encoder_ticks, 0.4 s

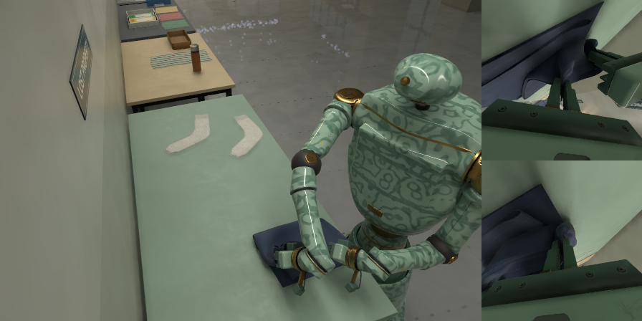R joints 88 -11 -118 48 129 -132 47, 516 -91 882, -2 -70 -71, 89 -33 30, 8. L joints 9 -3 -15 112 80 -94 97, 411 -30 894, 21 -87 -45, 64 -22 73, 7. Torso joints 330. Base. Camera 973 351 1791, -46 -63 -63, -80 61 -3
3050,1920,710,2593,3511,545,2578,8,2145,2016,1876,3319,2953,978,3156,7,330,0,0,2048

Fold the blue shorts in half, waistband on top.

2952,1795,678,2324,3474,496,2475,6,2128,2025,1915,3266,3042,1015,3083,7,330,0,0,2048
